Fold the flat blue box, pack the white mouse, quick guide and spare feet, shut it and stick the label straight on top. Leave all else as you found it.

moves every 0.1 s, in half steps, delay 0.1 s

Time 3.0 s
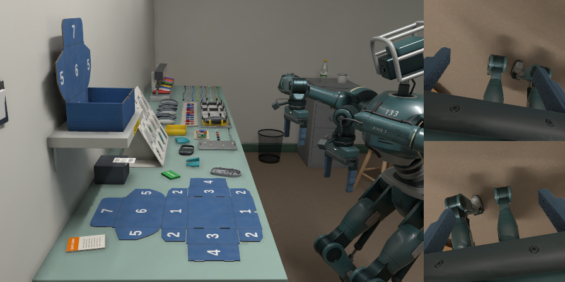C517 R585620640501600500469501595110e590577715 L604626551500600500470500595110e665583507

hold
B502501499
B506505497
B512509495
B518514493
B523518490
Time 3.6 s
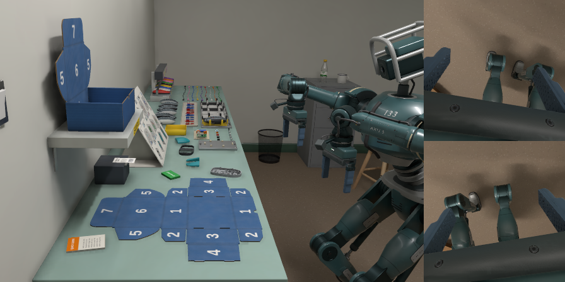C517 R582620637501600499470501595110e588577712 L600626547499600500471500596110e660583503

B528523487
B534526485
B538529483
B541532482
B544534481
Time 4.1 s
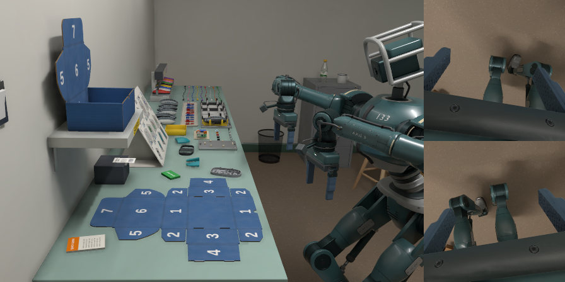C517 R569620624501600499476501597110e579577698 L582626533500600500476500597110e639583486

B547536480
B548536479
B549537478
B549537478
B548537479
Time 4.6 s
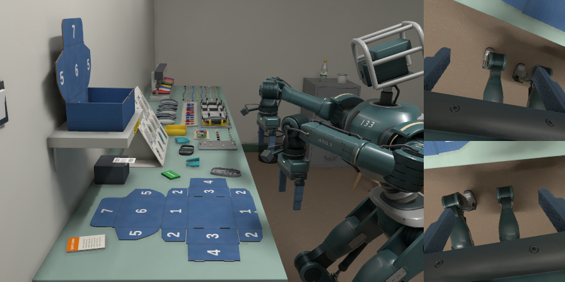C517 R550620607501600499484501599110e566577681 L555626516500600500484500599110e609583464

B546535480
B544534481
B541531482
B537529484
B533525485
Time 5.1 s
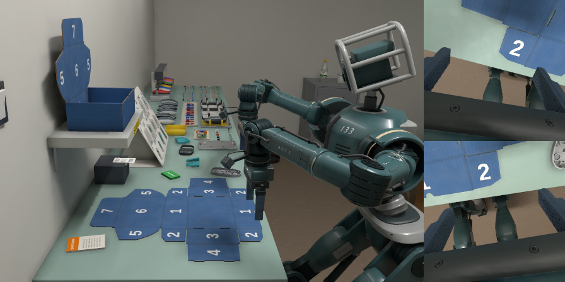C517 R531620593501600500490501600110e552577666 L530626502500600500491500600110e580583447

B528522487
B523518490
B517514493
B511509495
B505504497
